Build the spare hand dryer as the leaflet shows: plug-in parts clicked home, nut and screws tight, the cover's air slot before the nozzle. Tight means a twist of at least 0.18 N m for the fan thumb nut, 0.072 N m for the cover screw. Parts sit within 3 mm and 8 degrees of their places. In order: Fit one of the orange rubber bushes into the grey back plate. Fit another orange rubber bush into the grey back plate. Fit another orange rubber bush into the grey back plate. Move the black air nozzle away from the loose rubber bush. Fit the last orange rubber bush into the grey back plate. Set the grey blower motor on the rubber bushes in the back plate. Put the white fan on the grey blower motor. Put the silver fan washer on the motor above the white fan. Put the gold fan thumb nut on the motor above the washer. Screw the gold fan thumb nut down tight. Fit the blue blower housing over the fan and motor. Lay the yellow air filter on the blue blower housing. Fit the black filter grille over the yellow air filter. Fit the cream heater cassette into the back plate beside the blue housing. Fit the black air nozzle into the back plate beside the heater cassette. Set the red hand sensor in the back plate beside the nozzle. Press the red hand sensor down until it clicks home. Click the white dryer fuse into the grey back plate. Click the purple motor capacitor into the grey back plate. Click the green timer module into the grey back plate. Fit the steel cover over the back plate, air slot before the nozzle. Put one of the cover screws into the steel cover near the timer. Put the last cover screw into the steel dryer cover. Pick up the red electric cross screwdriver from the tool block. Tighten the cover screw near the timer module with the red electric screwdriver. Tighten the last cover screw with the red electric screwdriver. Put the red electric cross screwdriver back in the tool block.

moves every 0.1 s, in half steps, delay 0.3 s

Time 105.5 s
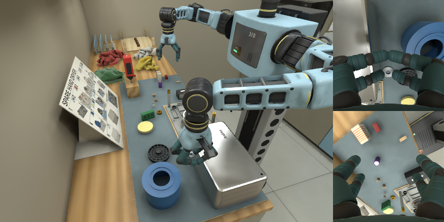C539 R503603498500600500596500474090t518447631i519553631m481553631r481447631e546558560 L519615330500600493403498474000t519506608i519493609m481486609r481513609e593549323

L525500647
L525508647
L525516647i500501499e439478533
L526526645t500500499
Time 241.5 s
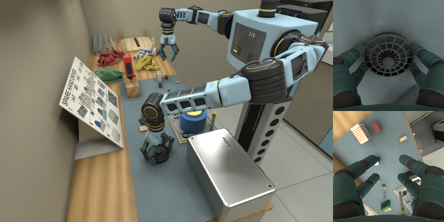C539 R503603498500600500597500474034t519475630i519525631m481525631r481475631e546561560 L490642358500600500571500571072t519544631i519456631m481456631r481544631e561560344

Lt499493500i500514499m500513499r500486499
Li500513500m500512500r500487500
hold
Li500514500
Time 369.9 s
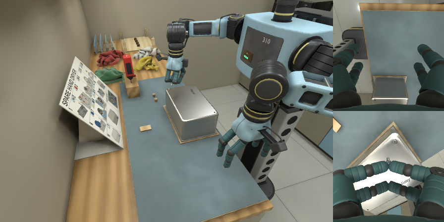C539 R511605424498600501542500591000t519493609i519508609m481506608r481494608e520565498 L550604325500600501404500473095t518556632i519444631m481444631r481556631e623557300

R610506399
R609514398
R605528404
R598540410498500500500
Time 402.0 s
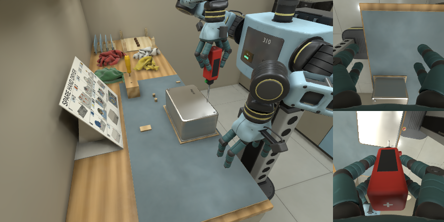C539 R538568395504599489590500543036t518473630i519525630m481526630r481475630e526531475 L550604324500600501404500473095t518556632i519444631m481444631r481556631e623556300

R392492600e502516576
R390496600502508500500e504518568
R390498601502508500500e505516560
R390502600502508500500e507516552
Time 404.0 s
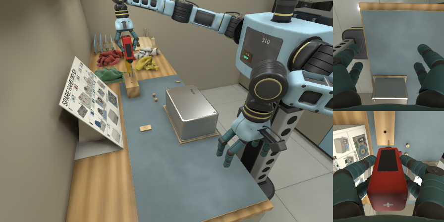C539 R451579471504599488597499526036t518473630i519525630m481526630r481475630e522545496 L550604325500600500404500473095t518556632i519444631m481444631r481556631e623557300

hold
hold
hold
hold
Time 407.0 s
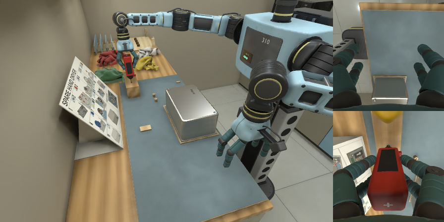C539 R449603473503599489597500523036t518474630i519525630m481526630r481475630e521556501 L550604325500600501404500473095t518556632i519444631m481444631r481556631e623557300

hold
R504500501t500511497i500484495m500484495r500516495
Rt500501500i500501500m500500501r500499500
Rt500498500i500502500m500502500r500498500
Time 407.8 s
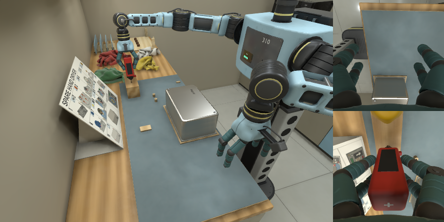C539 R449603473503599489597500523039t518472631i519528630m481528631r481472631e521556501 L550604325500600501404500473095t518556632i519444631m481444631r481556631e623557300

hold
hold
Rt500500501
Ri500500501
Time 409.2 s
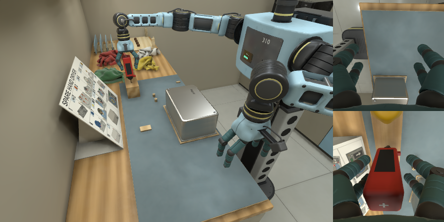C539 R449603473503599489597500524058t518463631i519537631m481537631r481463631e521556501 L550604325500600501404500473095t518556632i519444631m481444631r481556631e623557300

R526476426
R534464417500498502500
R557446444502488502500
R583436483504474501500e522470557
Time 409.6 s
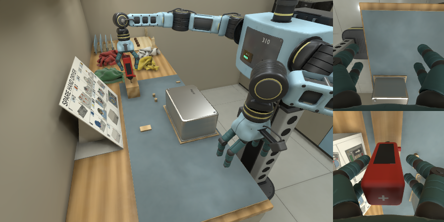C539 R450602469503599489597500523058t518463631i519537631m481537631r481463631e521555501 L550604325500600501404500473095t518556632i519444631m481444631r481556631e623557300

R607442518504464501500
R621456537504458501500
R628474542504454499500
R628482542506452499500
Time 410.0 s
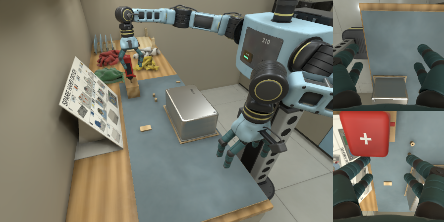C539 R459594460502600491595501531058t518463631i519537631m481537631r481463631e522552503 L550604324500600501404500473095t518556632i519444631m481444631r481556631e623557300

R629490540506452499500
R629494540506452501500
R629498540504452501500
R628502542504452501500
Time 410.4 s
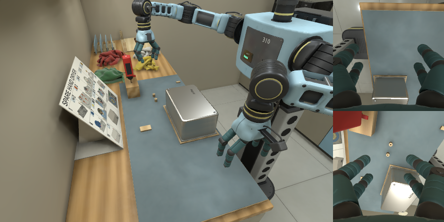C539 R479590466502600494584501553058t518463631i519537631m481537631r481463631e530551520 L550604325500600501404500473095t518556632i519444631m481444631r481556631e623556300

R627504540504454501500
R619506538506458501500
R600506531504464501500
R577506524504472499500
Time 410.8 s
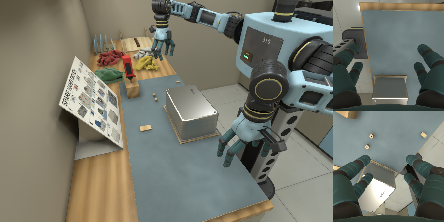C539 R499589472500600497568502574058t518463631i519537631m481537631r481463631e541553532 L550604325500600501404500473095t518556632i519444631m481444631r481556631e623556300

R548504515502482498500
hold
hold
R504500503
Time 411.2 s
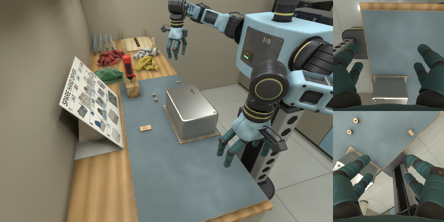C539 R515590477499600500551501586058t518463631i519537631m481537631r481463631e552556541 L550604325500600501404500473095t518556632i519444631m481444631r481556631e623556300

hold
hold
hold
hold
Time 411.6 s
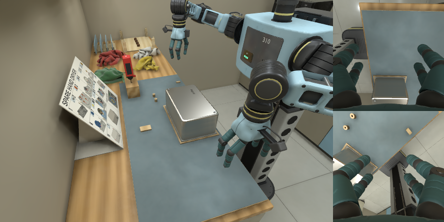C539 R516591477500600500550500587058t518463631i519537631m481537631r481463631e552556542 L550604325500600501404500473095t518556632i519444631m481444631r481556631e623556300

hold
hold
hold
hold
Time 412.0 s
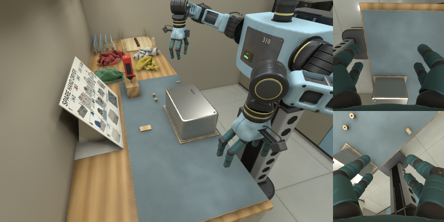C539 R516591477500600500550500587058t518463631i519537631m481537631r481463631e552556542 L550604325500600501404500473095t518556632i519444631m481444631r481556631e623556300

hold
hold
hold
hold
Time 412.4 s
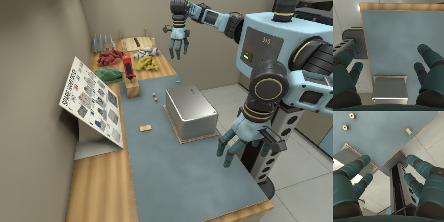C539 R516591477500600500550500587058t518463631i519537631m481537631r481463631e552556542 L550604325500600501404500473095t518556632i519444631m481444631r481556631e623556300

done
